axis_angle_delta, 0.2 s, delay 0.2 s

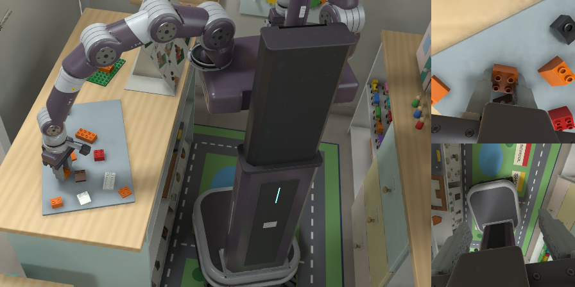R 328 -119 959, 0 0 -100, 0 -100 0, 94. L -53 650 808, 0 0 -100, 84 -55 0, 31. Base. Camera -1070 444 2065, 64 -17 -75, -18 -98 6

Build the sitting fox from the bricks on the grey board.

right position: 0.0 0.0 0.0; rotation: -0.26 0.97 0.04 0.1
left position: 0.0 0.1 0.7; rotation: -0.14 0.02 -0.99 0.2; gripper: 0.0
base: 0.0 0.0 0.0
